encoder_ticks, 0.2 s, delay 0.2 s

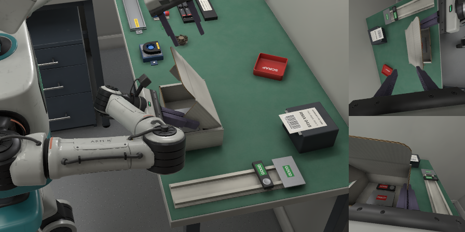R joints 85 12 -111 115 -158 101 118, 515 -35 101, 86 -11 -50, -13 -99 -1, 2. L joints 94 30 -67 92 -104 103 -38, 557 140 268, 35 -4 -93, -93 9 -36, 66. Torso joints 385. Base. Camera 179 -897 1061, 22 67 -71, 95 -31 0
3015,2182,790,3359,251,3192,3391,2,3113,2395,1288,3095,870,3215,1612,66,385,0,0,2048

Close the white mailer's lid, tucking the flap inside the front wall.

3016,2183,791,3362,251,3191,3392,0,3141,2348,1226,3125,902,3188,1706,66,384,0,0,2048
